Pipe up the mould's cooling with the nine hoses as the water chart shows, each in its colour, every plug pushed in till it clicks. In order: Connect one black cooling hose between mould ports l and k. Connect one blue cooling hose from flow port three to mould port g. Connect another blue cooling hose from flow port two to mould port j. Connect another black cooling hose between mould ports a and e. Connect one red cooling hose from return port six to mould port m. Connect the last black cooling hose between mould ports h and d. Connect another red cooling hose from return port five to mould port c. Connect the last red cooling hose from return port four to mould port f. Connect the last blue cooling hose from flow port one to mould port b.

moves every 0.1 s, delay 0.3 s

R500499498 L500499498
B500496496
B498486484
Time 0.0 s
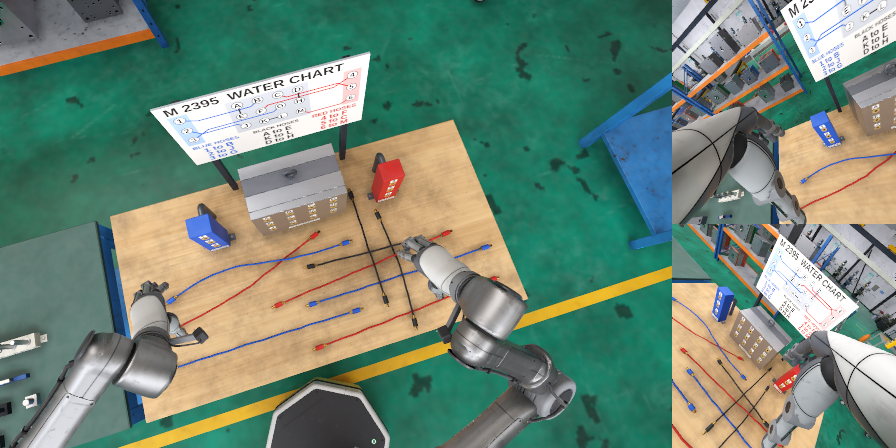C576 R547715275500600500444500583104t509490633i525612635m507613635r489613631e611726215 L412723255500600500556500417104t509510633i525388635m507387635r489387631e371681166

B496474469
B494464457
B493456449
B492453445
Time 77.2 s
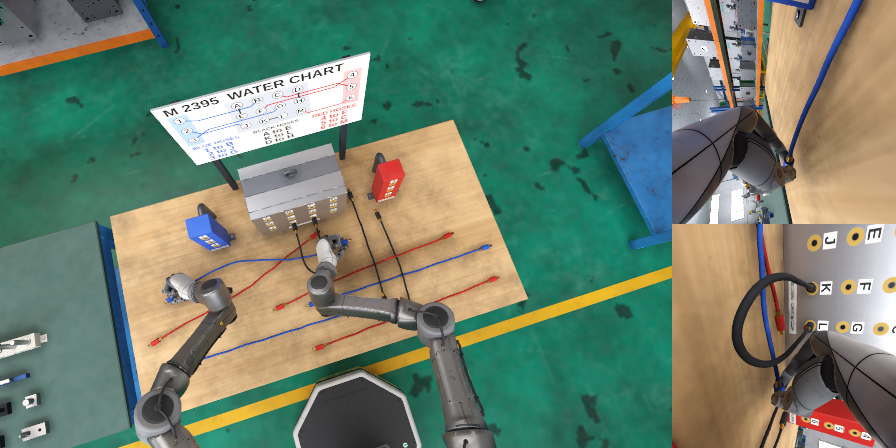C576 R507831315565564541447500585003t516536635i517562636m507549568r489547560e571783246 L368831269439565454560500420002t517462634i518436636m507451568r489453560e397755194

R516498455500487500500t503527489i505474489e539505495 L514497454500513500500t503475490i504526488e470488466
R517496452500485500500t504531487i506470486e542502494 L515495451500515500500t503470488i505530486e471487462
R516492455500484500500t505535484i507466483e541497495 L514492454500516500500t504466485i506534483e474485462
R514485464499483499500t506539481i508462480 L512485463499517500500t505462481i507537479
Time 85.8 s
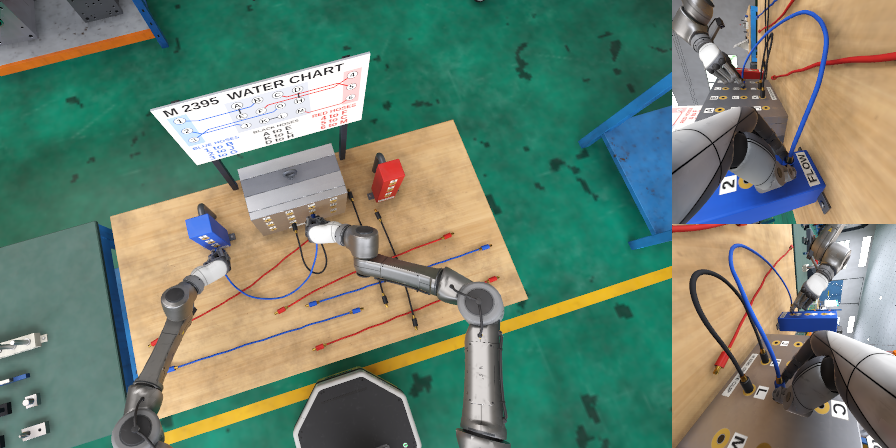C576 R485808329477567571405500470000t517541633i517566637m507549567r489547560e590744257 L405823305478566572404500471002t517461634i517437635m507451568r489453560e387754183

R505499501t506540478 Lt505458477i509543473
R506499502t506540478 Lt505459477
R506499502t505539478i511450470 Lt505459478
R505497502t505538478 Lt505459478
R504496501t505537479i511448469 Lt505459478
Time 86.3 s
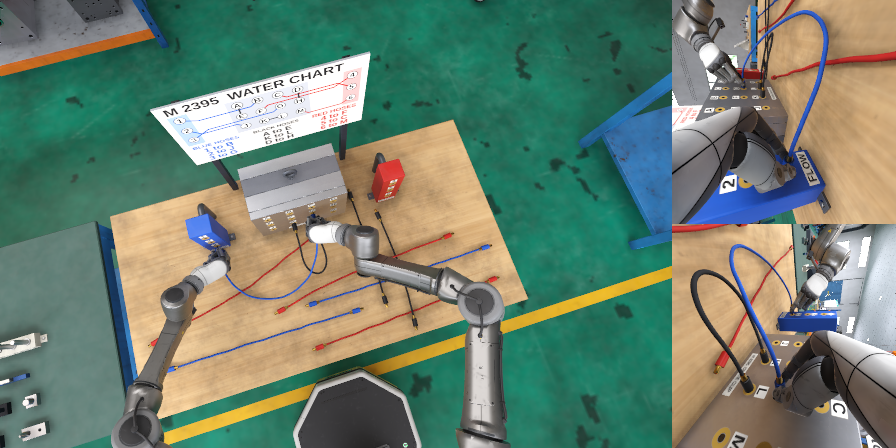C576 R485808329477567571405500469000t517542633i517567637m507549567r489547560e590744257 L405823305478566572404500471001t517460634i517436635m507451568r489453560e387754183

R503496501t505537479 Lt505459478
R502496501t505537479 Lt505459478
R501497500t505537479 Lt505459478
R500498500501502501500t505537478 Lt505459478
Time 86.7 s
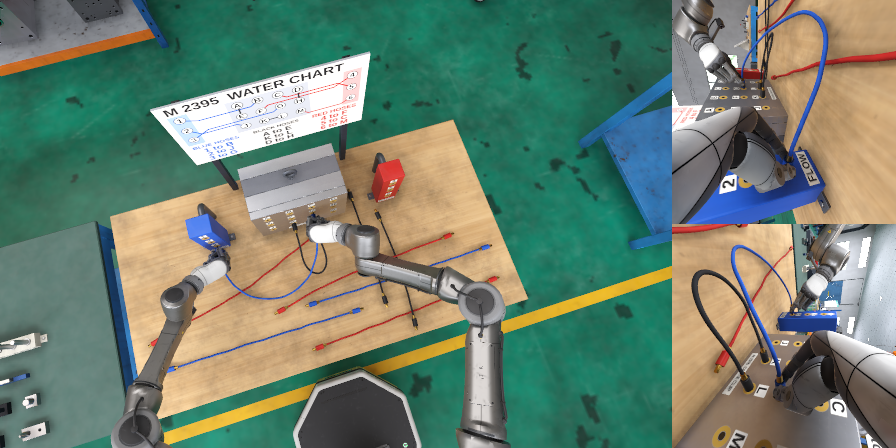C576 R486807330477567571405500469000t517543633i517568637m507549567r489547560e590743257 L404823305478566572404500471001t517460634i517436635m507451568r489453560e387754183

R500499500t505538478 Lt504463481i508541476
R500500500t505538478 Lt503470486i506535482m500500499r500499499
R501502500t505538478 Lt502477491i505528488m500500498
R501502501t505538478 Lt501481493i503523490
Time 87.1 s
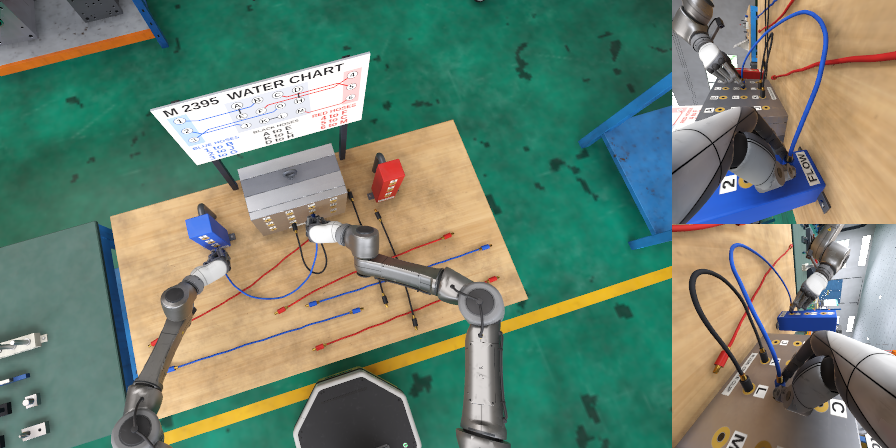C576 R486808329478567571405500470000t517543633i517567637m507549567r489547560e590744257 L405823305478566572404500471001t517460634i517436635m507451568r489453560e387754183

R502502501t505538478i511449470 L501499500t502480493i504523491m499500500
R504502501t505538478 Lt501480493r500500501
R505502502t505538478 Lt502479493m500500501
R505502502t505538479 Lt502479493r500501501
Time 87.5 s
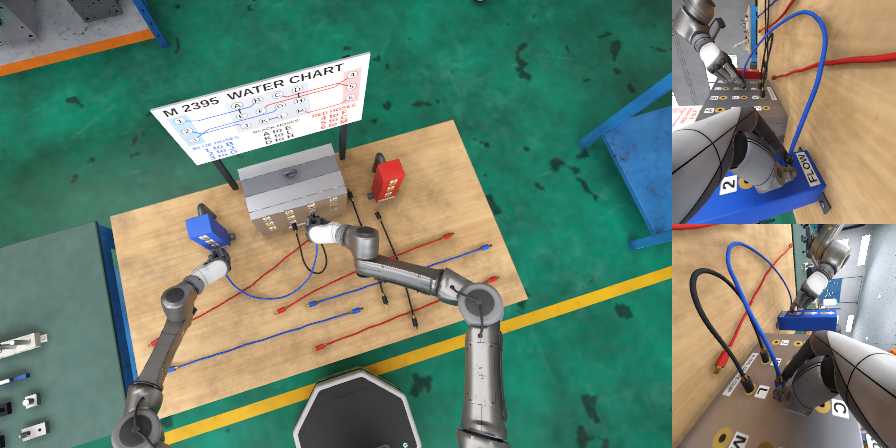C576 R485808329477566571405499470000t517543633i517567637m507549567r489547560e590746257 L405823305478566572404500471002t516462634i517436635m507451566r489453559e387754183

R506500502t505537479 Lt502477491i501525489
R506499503t505537479 Lt503473489i502529486
R505498502t505537479i511448469 Lt503474490i502527488
R504497502t505536479 Lt504473489i505529487
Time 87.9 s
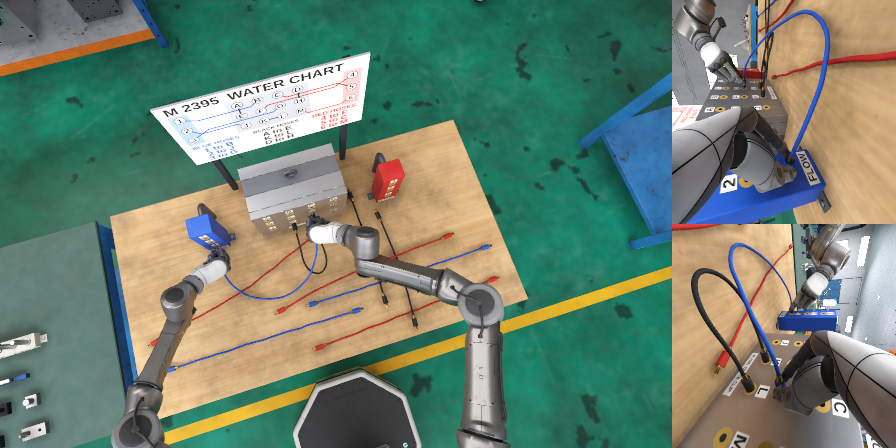C576 R486808329477566571405499470000t517543633i516568637m507549567r489547560e591746257 L404823305478566572404500471002t516462635i521436636m507451567r489453560e388754183

R503497502t505536479 Lt504468486i506532484
R502497502t505536479 Lt505464483i507536480
R502499504t505536479 Lt506460480i509539477
R503499506t505537479 Lt506457476i509543473
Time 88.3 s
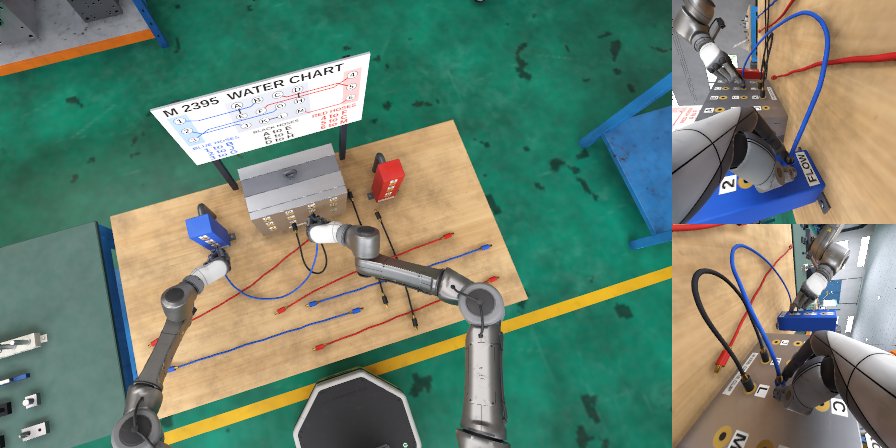C576 R486808330477566571405499470000t518544633i517568637m507549567r489547560e591745257 L405823305478566572404500471002t516462634i517437636m507451567r489453560e387754183

R503499507t505536479 Lt506457476i509542474
Rt505536479 Lt506458476
Rt505536479 Lt505465483i508538479
Rt505536479 Lt503474489i506531485m500500499r500499498
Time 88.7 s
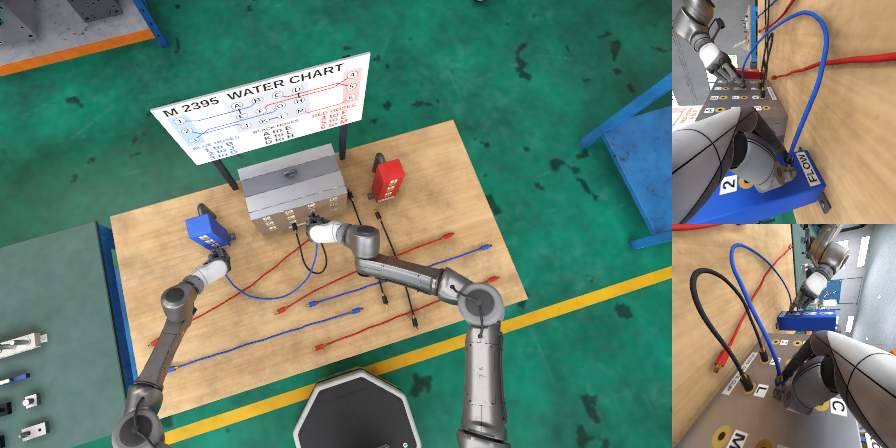C576 R486808330477567571405499470000t518544633i517568637m507549567r489547560e590744257 L405823305478566572404500471002t517461634i517436635m507451567r489453560e388754183

Rt505536480 Lt502482493i504524490
Rt505535480 Lt502481493r500500499
R504499505t505535480 L500498502t503476490i505527488m500500501r500500501
Rt505535480 L499498504t504469486i507533483
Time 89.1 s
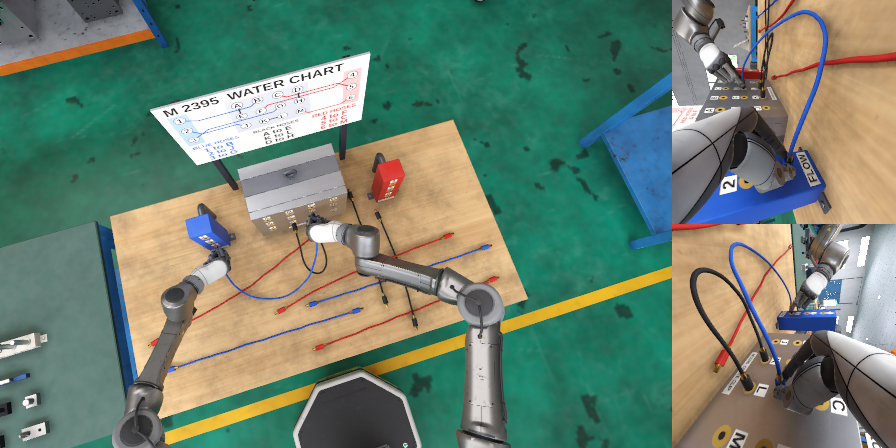C576 R486808330477567571405499470000t518544632i517569637m507549567r489547560e590744257 L405823305478566572404500471002t517461634i517436635m507451567r489453559e388754183

R504500508t505535480i511447469 L498498506t505465483i507536480r500500501
R503499510t505535480 L497498507t505461480i508540477
R502499512t505535480 L496498508t506458477i509543474
R502500514t505537478i510448470 L496499510t506458477
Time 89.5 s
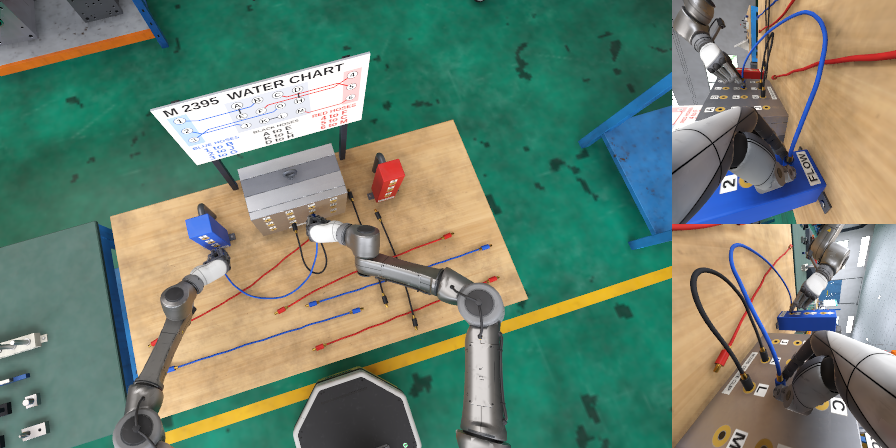C576 R486808330477567571405499470000t518544632i517569637m507549567r489547560e590744257 L405823305478566572404500471002t517462634i517436635m507451567r489453560e388754184

R501500514t505536478 L496499512t506459478
R500499514t505536479 L496499512t506459477
R501500500500500500500t504535479 L501499500500500500500t506458476i509543474
Rt504535480 L500499500t506459477
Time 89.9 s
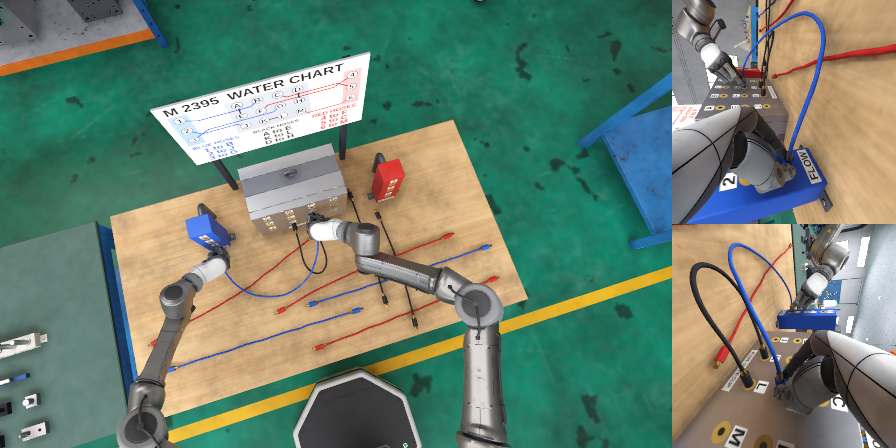C576 R486808332477567571405499469000t518546632i517570637m507549567r489547560e588742258 L404823307479567571404500471001t517460634i518435635m507451567r489453560e390755186

Rt504535479 Lt506458477
Rt504535479 Lt506458477
Rt504535479 Lt506458476
Rt504535479 Lt506459476
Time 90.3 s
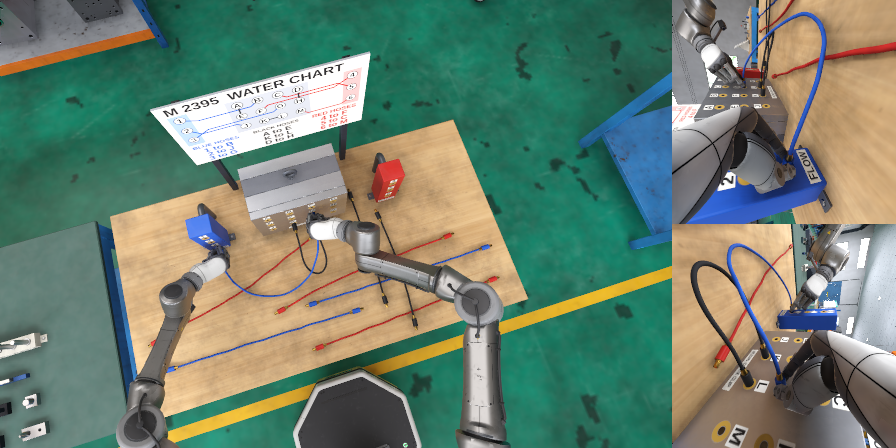C576 R486808332476567571405499469000t518546632i517570637m507549567r489547560e588741258 L404823307479567571404500472001t517460634i517435635m507451567r489453560e389754186

R501499499500500500500t504535479 L501499499500500500500t505459476
Rt504535479 Lt505459477
Rt504535479 Lt505459477
Rt504535479 Lt505459477
R501499498500500500500t504535479 Lt505459477
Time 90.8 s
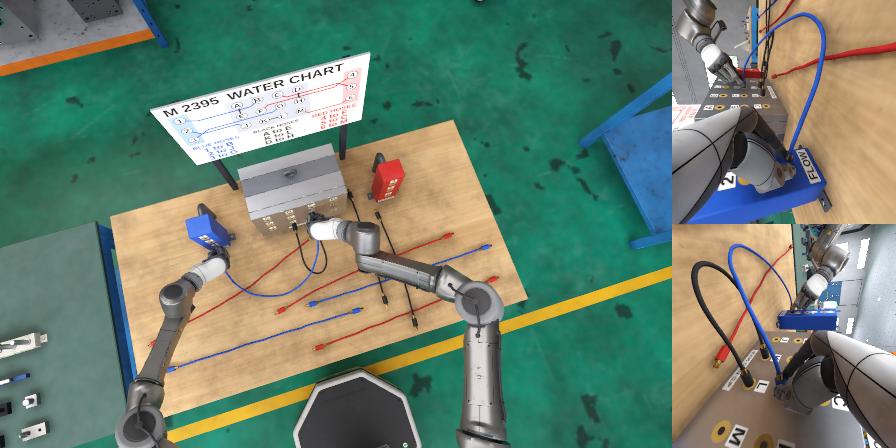C576 R486808332476567571405499468000t518546632i517570637m507549567r489547560e588741258 L404823307479567571404500472001t517460633i517435635m507451567r489453560e389754185

Rt504535479 Lt505459477
Rt504535479 Lt505459477
Rt504536479 Lt505459477
Rt504534481i510449473 Lt505460479i509542476
R500499499t501517492i504473491 Lt502480492i504522492
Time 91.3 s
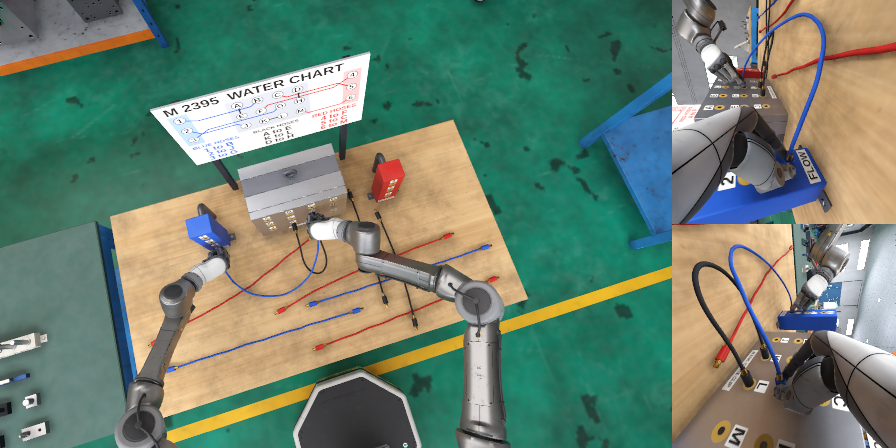C576 R486808332476567570405500468000t518545632i517570637m507549567r489547560e588741258 L404823306479567571404500472001t517460633i517435635m507451567r489453560e389754185

R500500501499500501500t500500499i501500500 L500498501t500501500i500501500
Rt500500499i500501500 Li499499500
R501500501500500500500t500501500i500502500 L500498501
Rt500501500 Lt500500499i500500499
R500499499t500499500i500501500 Lt500501499i500499499
R502492494t499495500i499504499m500500501r500499501 L502492494t499505500i500496500m500500501r500501501
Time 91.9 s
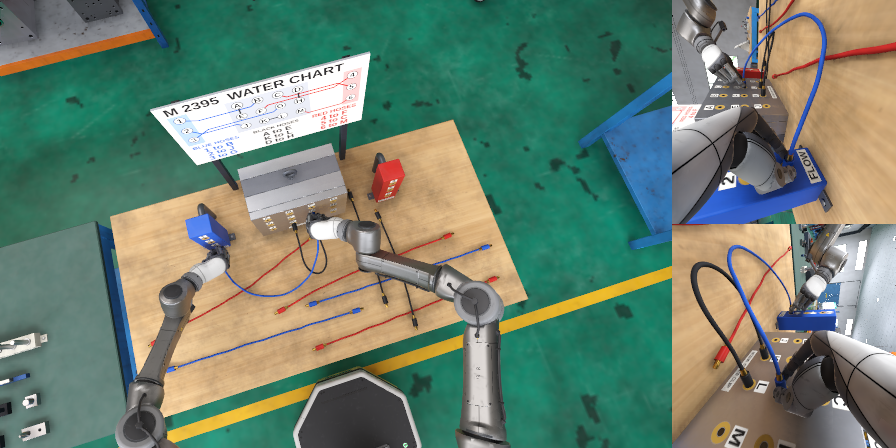C576 R486808332475567570405498468001t518543632i517572637m507549567r489547560e587740258 L404823307479567571404500472004t517462634i517433636m507451567r489453560e389754185

R505482487t498488501i499505498m500499506r500498505 L504481487t498510501i499493500m500501505r500502505
R509474476t498488502i500501499m500498508r500499505 L507473477t499507501i500495500m500502508r500501505
R512471466t499493501i500497499m499498508r500499506 L510471466i500499500m500503506r500501506
R514477460500504500500i500496500m499500506r500499506 L508474460500496500500i500502500m499501506r500501506
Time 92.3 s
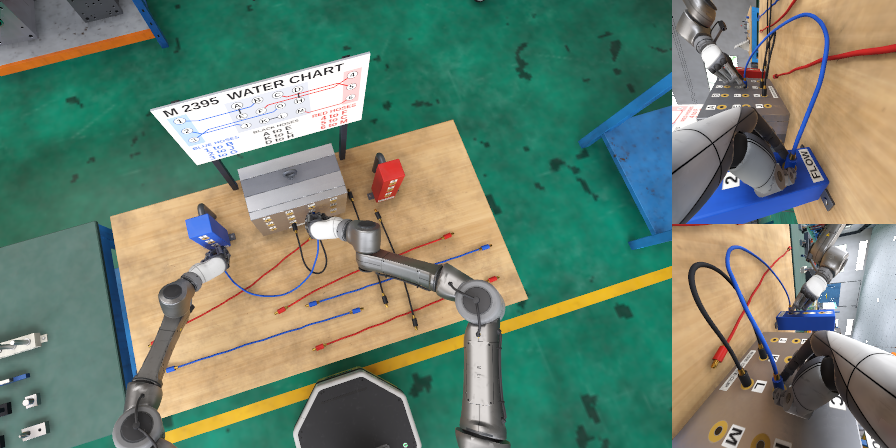C576 R486806331475567570405499468006t517540632i516574637m507549568r489546561e588739258 L404821306479567571404500471009t516465633i517430635m507451568r489454561e388753185

R514486460500510500500m500500502 L502481457500490500500m499500505
R512495465500515500500t500499501m500500503r500499503 L496489460500486500500m500499504r500501503
R510501472500517500500m500500502r500499502 L491495466500484500500r500501502
R508505476500517500500 L489500469500484500500
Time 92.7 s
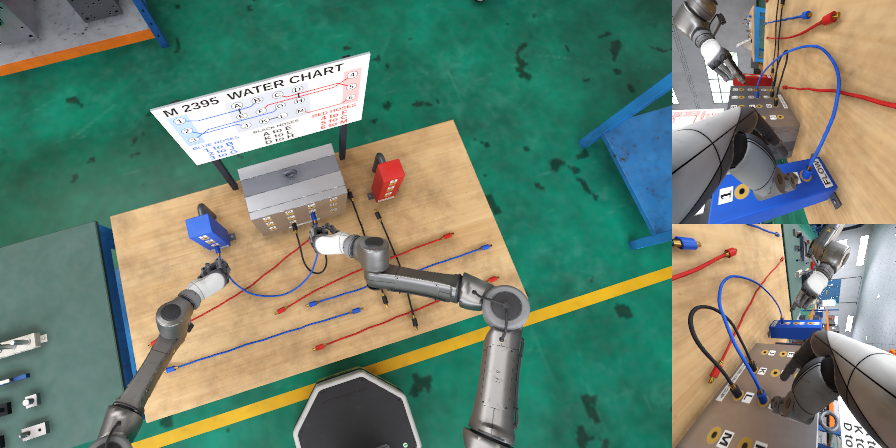C576 R491795317479567571404499472013t515530634i516573636m507547578r489544569e602740255 L407809291475567570406500466014t515471634i517427636m507454577r489456569e379742172

R508506477500518500500m500501501 L489500471501483500500
R508506477501518500500 L489500472501483500500
R508506477501518499500 L489500472500483501500
R508507478500518499500 L489500472500483501500
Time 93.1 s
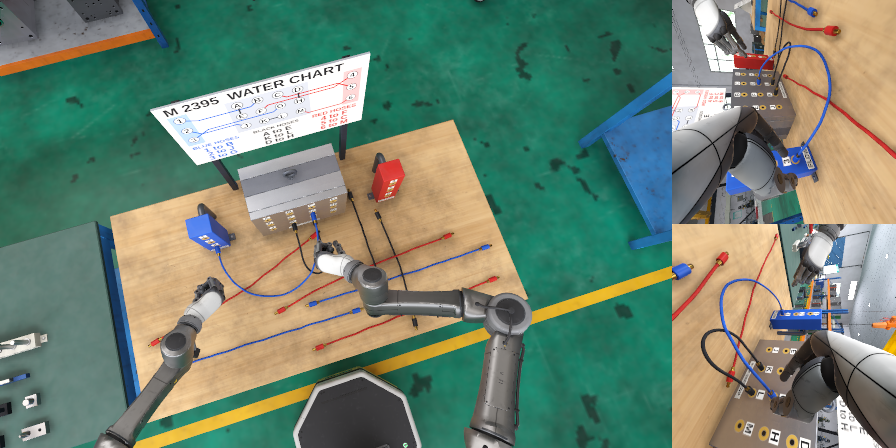C576 R497796305497567574400499497014t515529635i516572636m507546579r489543571e608753251 L402808276458566562417500444014t515471634i516428635m507453580r489457571e372739158

R508507478501518499500 L488501472500483501500
R508507478501518499500e481517500 L489501472500483501500
R508507478500517499500e479513501 L488500472500483501500
R508507477500518499500 L488500473500482501500
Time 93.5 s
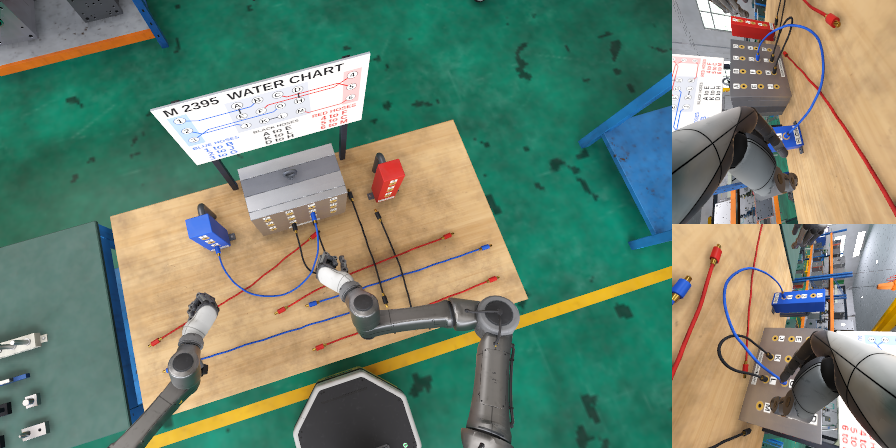C576 R501798296517567572403499524014t515529635i516572636m507547580r489543571e605763250 L396808263443566550434500425014t515471634i516428635m507453580r489457571e370740149

R508508477500518499500 L488501472500482501500
R508507477500518499500 L488501471500483501500
R509507476500518498500 L487500471500483501500
R510508475500518498500 L486500469500482501500
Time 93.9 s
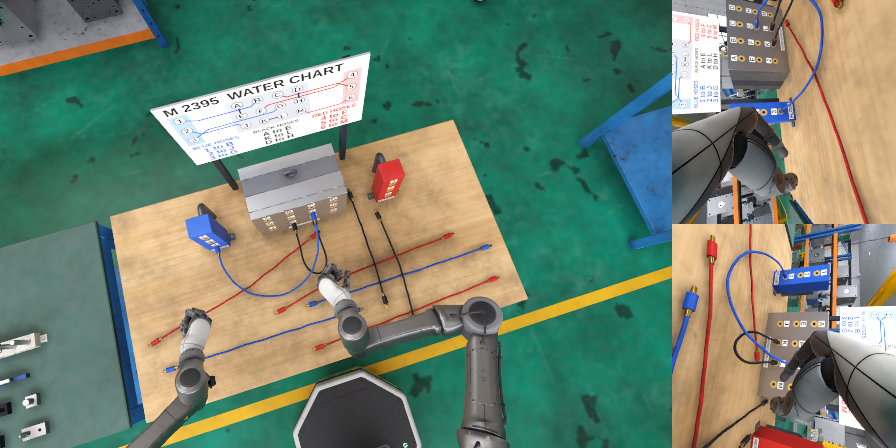C576 R505801286535567566413499548014t515529635i516572636m507547580r489543571e598770249 L389808250432566533456500410014t515471634i516428635m507453580r489457571e369740143

R510508474500518499500 L485500468500482501500e499497494
R494506474500510500500e473481512 L488500474499486501500
R485505478e468421535 L494500484499491501500
R505504492500506498500e469387536 L496500489499495501500
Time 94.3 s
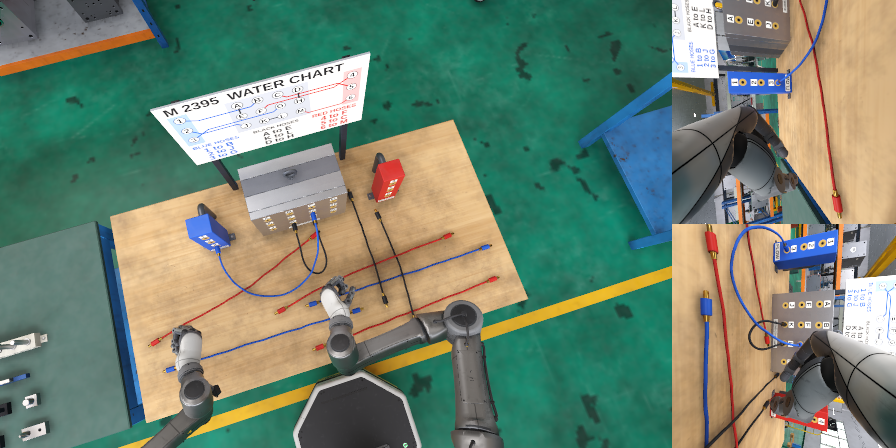C576 R510805275552567554428500570014t515529635i516572636m507547580r489543571e589779247 L383809236426565515481501402014t515471634i516428635m507453580r489457571e368740138

R522502501499511498500e480413519 L496500491500496500500
R518499498498509499500e490459506 L497499491500496500500
R509500493498506500500e491488501 L499498491500496501500
R504502493499505500500e491498500 L498499491500496501500
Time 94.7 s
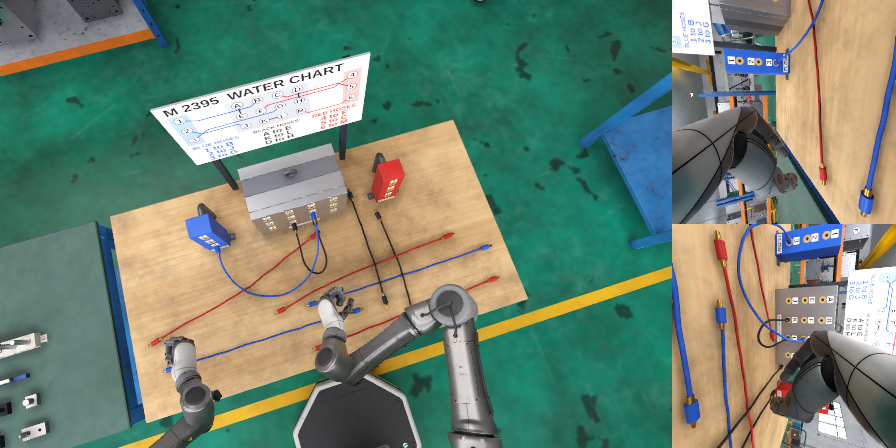C576 R510807269558565550436499576014t515529635i516572636m507547580r489543571e576752257 L379809228424565505493500400014t515471634i516428635m507453580r489457571e368739136

R503502493500504500500e492498500 L496500491500496500500
R504503492500505500500e492498500 L494501488500494500500
R507510486499511499500e478493499 L491505480500489500500
R509518481499515499500e466485498 L489512476500485501500
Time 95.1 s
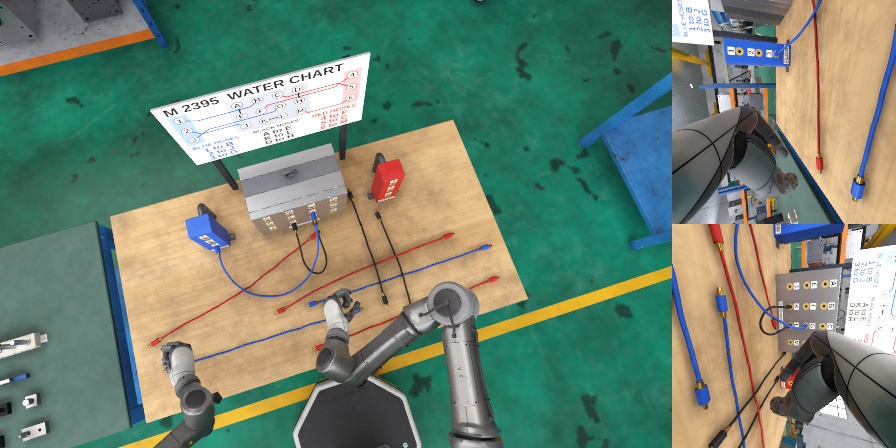C576 R514808266562566543443500582014t515529635i516572636m507547580r489543571e573742259 L377809224424564501499500400014t515471634i516428635m507453580r489457571e368739135

R506526486500515499500e464490496 L492522482500485501500
R503530494500514500500e469499495 L496528491499487500500
R502525498500510500500e475501495 L499524498499491501500
R501516499500506500500e481498496 L502516500500494501500
